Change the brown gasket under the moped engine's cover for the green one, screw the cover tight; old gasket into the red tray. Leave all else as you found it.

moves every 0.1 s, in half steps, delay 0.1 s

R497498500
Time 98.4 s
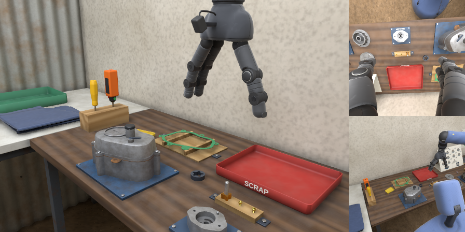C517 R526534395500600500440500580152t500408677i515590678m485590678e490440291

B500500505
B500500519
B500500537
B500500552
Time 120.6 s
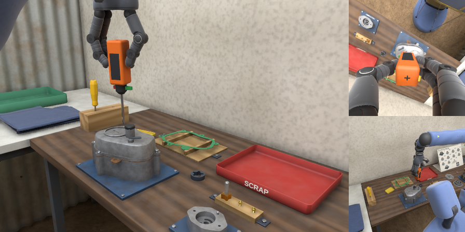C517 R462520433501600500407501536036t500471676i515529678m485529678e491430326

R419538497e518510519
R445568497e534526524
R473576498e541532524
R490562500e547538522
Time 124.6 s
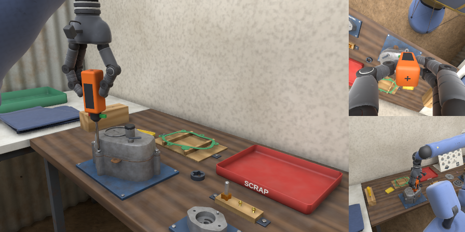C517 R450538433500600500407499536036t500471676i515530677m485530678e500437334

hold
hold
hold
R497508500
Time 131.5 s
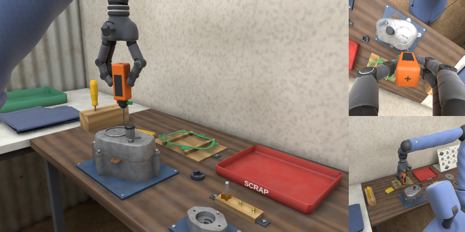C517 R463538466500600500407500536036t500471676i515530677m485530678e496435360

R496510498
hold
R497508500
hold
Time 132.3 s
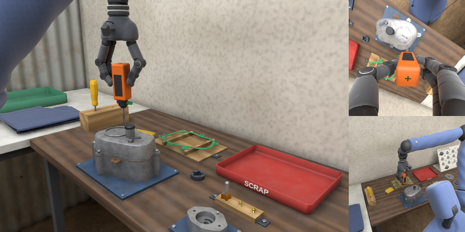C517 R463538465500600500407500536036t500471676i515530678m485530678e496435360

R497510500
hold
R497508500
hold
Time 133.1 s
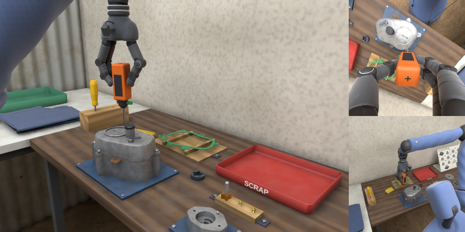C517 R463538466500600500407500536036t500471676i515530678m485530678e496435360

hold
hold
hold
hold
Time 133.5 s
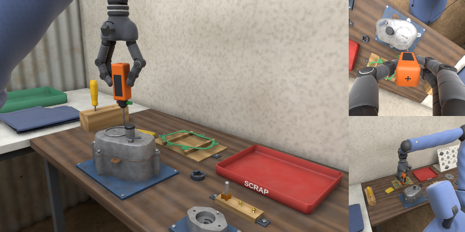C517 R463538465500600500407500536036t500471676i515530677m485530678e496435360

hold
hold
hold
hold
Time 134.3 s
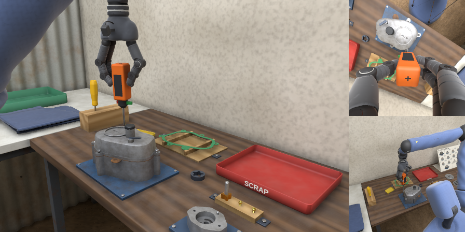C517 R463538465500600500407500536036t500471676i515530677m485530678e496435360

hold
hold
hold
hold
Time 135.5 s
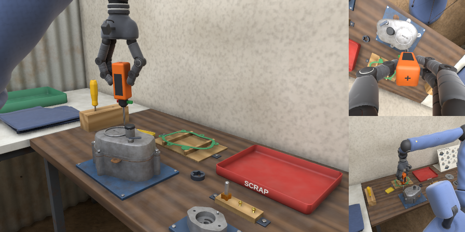C517 R463534466500600500407500536036t500471676i515530678m485530678e495434359

R485404519500502500500e450462501
R476428551500508500500e451470538
R470462582500514500500e458484576
R469490600500516500500e462498595
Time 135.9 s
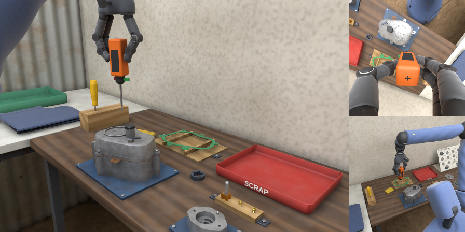C517 R459520476499600500409499541036t500471676i515530678m485530678e484427367

R467500601500516500500e464504597
R466500600502514499500e464508597
R465498598502514499500e448500589
R463500599503516500500e434496584
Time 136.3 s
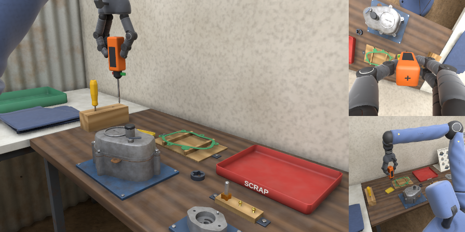C517 R454521497499600499414500551036t500471676i515530678m485530678e474427387

R465500601503516500500e440504585
R466500600503516498500e449518591
R467500601502516499500e448526593
R467500601503514500500e443528593
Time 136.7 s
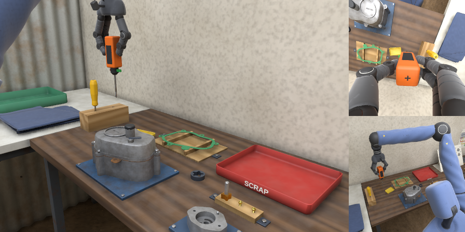C517 R447521519499600499420500560036t500471676i515530678m485530678e461429406

R466500600503514500500e439532591
R463502599503516500500e434538594
R467508597503516498500
R471534583503514498500
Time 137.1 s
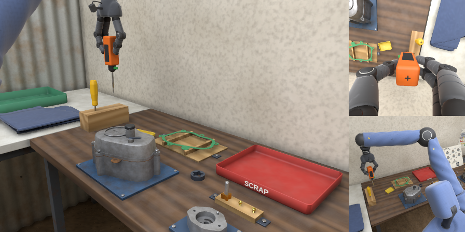C517 R440523540499600500427499569036t500471676i515530678m485530678e446436425

R478558566502510499500
R490568536
R497558512
R499532496
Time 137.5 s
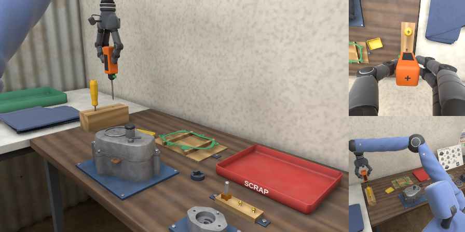C517 R438536549499600500431500572036t500471676i515530678m485530678e446446435

R496506495503500500500
R498496497
hold
hold
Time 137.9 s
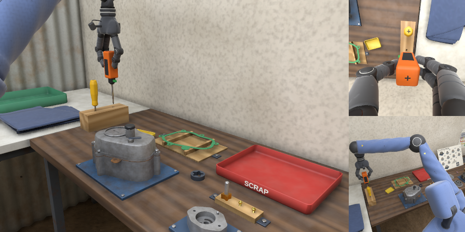C517 R438537549499600501431499572036t500471676i515530678m485530678e448446435

hold
R497518500
R496542498e519520511
R499558498
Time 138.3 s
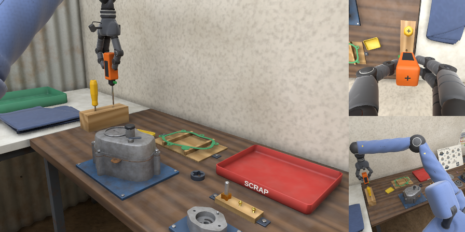C517 R438542549499600501431499572036t500471676i515530678m485530678e451448435

R499558498
R498554497
R498548497t500515495i500488497m500488497
R496528498t500505499i500496499m500496499
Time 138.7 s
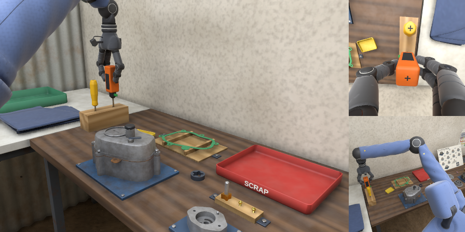C517 R438554549499600501431499572036t500471676i515530678m485530678e457453437

Rt500499500i500501500m500501500
Rt500498500i500502500m500502500
Rt500497500i500503500m500503500
Rt500497500i500504500m500504500
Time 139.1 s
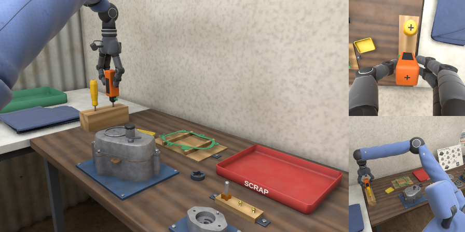C517 R438556549499600501431499572042t500468676i515532678m485532678e458454437

Rt500492500i500507500m500507500
Rt500492500
hold
R497498500i500502500m500502500
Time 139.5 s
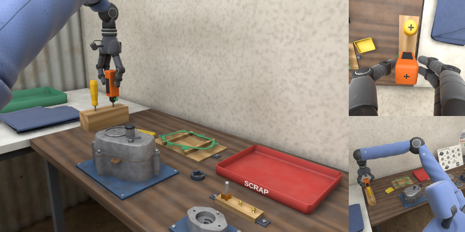C517 R438556549499600501431499572056t500460676i515539678m485539678e458454437

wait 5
R496498498
hold
hold
hold
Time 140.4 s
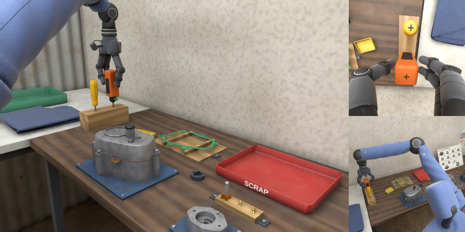C517 R437556549499600501431499572058t500459676i515539678m485539678e458454437

R497466500t500491500i500509500m500509500
R497434500t500483500i500517500m500517500e467472493
R495406496t500476500i500524500m500524500e453460486
R497398490502498499500t500477500i500526500m500526500
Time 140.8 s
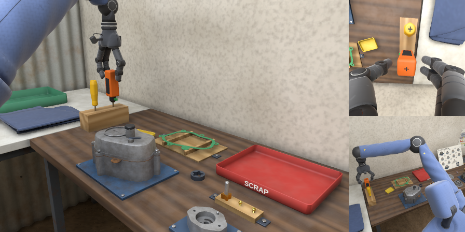C517 R437544549499600501431498572088t500444677i515554678m485554678e452448435

R505416471499488498500t500477501i500525500m500526500
R513444449499478498500t500484500i500518499
R518474432500468500500t500489499
R523492422500464500500t500494499
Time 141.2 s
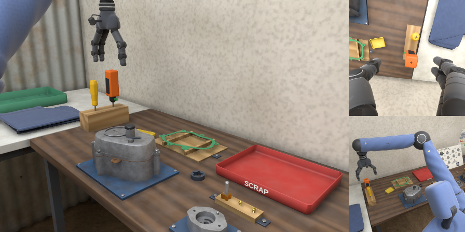C517 R440532539500600502421499561136t500421677i515579678m485579679e453439424

R523502416499464498500i500501500e544470433
R521504413497462500500t500499500
R521502416497462500500
R522504414497462500500
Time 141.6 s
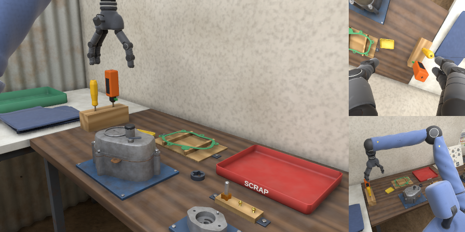C517 R445533521500600501407499537140t500418676i515581678m485580679e463432408

R522504414500462500500
R521504416500462500500e535480427
R522502414497462500500
R521502416497464500500
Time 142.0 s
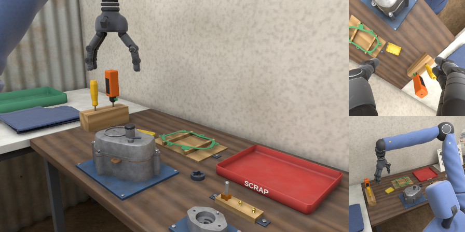C517 R450534503500600501400500509140t500418676i515580678m485580679e471428392

R522504417498464501500e547500433
R522504414498462501500e556510436
R524506413499462498500e563520438
R522504414499462498500e562522439
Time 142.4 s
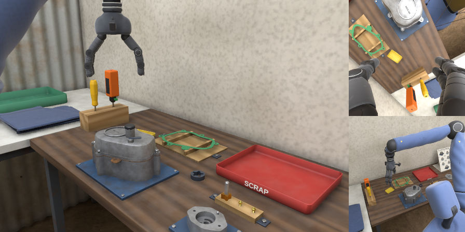C517 R455536485500600501402500481140t500418676i515580678m485580679e482429376

R521502416497462500500
R522502417497464500500
R519504417499462498500e533510429
R519506420499462498500e546526436
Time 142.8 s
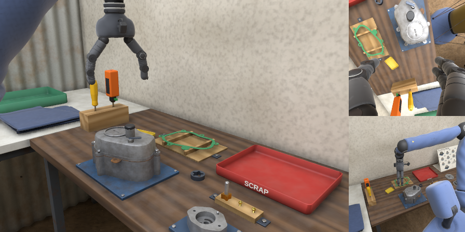C517 R460537467500600501411501455140t500418676i515580678m485580679e491431360

R521512426497462500500e544528443
R520520431497464500500
R517536434497468500500
R514554433499470498500
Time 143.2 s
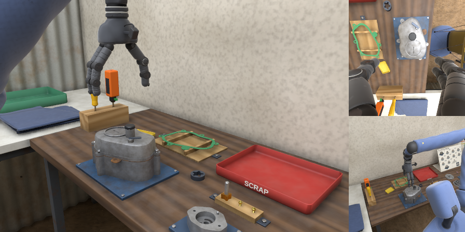C517 R464542452500600501426500433140t500418676i515580678m485580679e499436347

R513578445499472498500e542538470
R511596459499476498500e542542492
R506606478497486500500e542544515
R500604490
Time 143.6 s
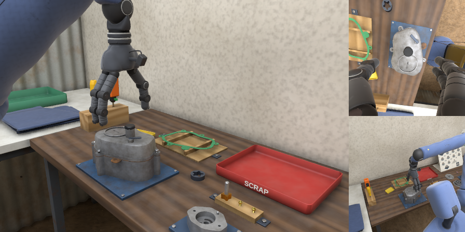C517 R467561443500600500438500421140t500418677i515580678m485580679e508444346

R498590497e555566535
R499568498e554566527
R499538498
hold
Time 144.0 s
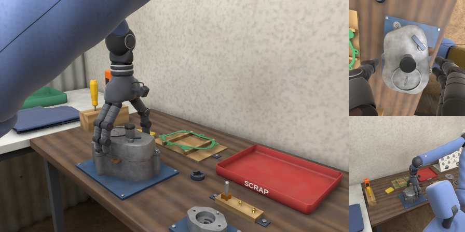C517 R467577443500600500438500422140t500418677i515580678m485580679e516455352

hold
hold
hold
hold
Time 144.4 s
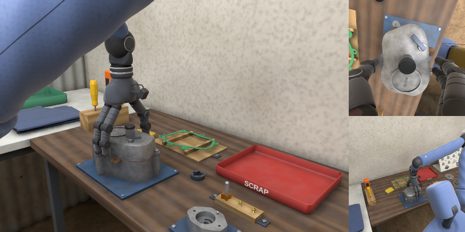C517 R467577443500600500438500422140t500418677i515580678m485580679e516455352

R500498500
hold
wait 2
Rt500509500i500491500m500493499
Rt500513500i500488500m500489499
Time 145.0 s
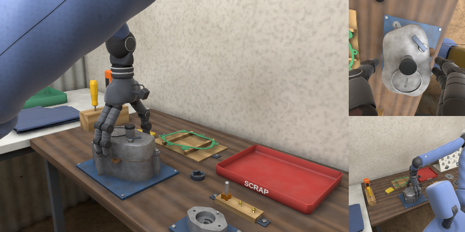C517 R467577443500600500438500422139t500418677i515580678m485580679e516455352

Ri500488500m500489500
Rt500506500i500488500m500488500
Rt500504500i500489500m500500501
Rt500504500i500495500m500501500
